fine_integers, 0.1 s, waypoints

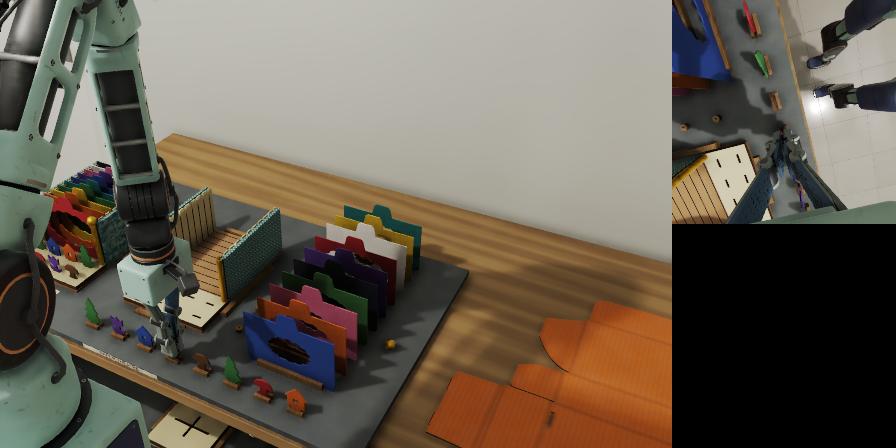R 351 98 850, 1 0 -100, -100 1 -1, 2. Base. Camera -228 -503 1620, 73 38 -56, 46 -89 0
35110,9844,85032,-22092,22236,-60,221,0,0,0

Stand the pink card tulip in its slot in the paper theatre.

35110,9844,88032,-22120,22207,-23,4,42,11,0
